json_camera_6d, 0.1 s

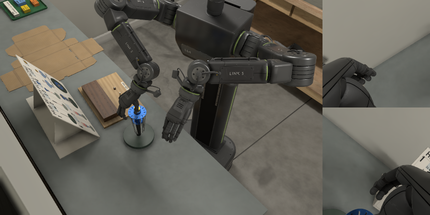R -125 27 1240, 0 65 76, -86 38 -33, 33, tips 12 15 105, 20 61 105, 5 61 105, -8 34 55, -18 33 50. L 42 62 1012, 0 65 76, 60 -61 52, 81, tips 13 10 103, 18 -89 104, 3 -90 105, -11 -90 102, -24 -88 86. Base. Camera 1155, 0 -65 -76
{"right": {"position": [-0.125, 0.027, 1.240], "rotation": [0.507, 0.656, -0.560, -0.862, 0.382, -0.333], "gripper": 0.033, "thumb": [0.012, 0.015, 0.105], "index": [0.020, 0.061, 0.105], "middle": [0.005, 0.061, 0.105], "ring": [-0.008, 0.034, 0.055], "little": [-0.018, 0.033, 0.050]}, "left": {"position": [0.042, 0.062, 1.012], "rotation": [-0.798, -0.460, 0.389, 0.602, -0.606, 0.519], "gripper": 0.081, "thumb": [0.013, 0.010, 0.103], "index": [0.018, -0.089, 0.104], "middle": [0.003, -0.090, 0.105], "ring": [-0.011, -0.090, 0.102], "little": [-0.024, -0.088, 0.086]}, "base": [0.000, 0.000, 0.000]}

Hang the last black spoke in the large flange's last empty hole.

{"right": {"position": [-0.127, 0.026, 1.233], "rotation": [0.510, 0.655, -0.558, -0.860, 0.384, -0.335], "gripper": 0.038, "thumb": [0.009, 0.011, 0.104], "index": [0.020, 0.061, 0.105], "middle": [0.005, 0.061, 0.105], "ring": [-0.008, 0.034, 0.055], "little": [-0.017, 0.033, 0.050]}, "left": {"position": [0.042, 0.062, 1.012], "rotation": [-0.798, -0.459, 0.390, 0.602, -0.606, 0.519], "gripper": 0.081, "thumb": [0.013, 0.010, 0.103], "index": [0.018, -0.089, 0.104], "middle": [0.003, -0.090, 0.105], "ring": [-0.011, -0.090, 0.102], "little": [-0.024, -0.088, 0.086]}, "base": [0.000, 0.000, 0.000]}
